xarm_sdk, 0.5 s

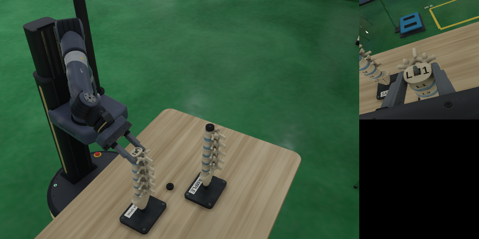R 645 -238 306, 84 12 -53, 14 -99 -1, 43. Base. Camera 1244 -767 1089, -49 60 -63, 78 62 0
arm.set_servo_cartesian([644.9, -238.3, 306.4, -179.2, -57.8, 7.2])
arm.set_gripper_position(330)
base.move(0.0, 0.0, 0.0)

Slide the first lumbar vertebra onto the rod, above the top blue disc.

arm.set_servo_cartesian([644.4, -238.3, 306.0, -179.0, -57.7, 7.1])
arm.set_gripper_position(438)
base.move(0.0, 0.1, 0.0)
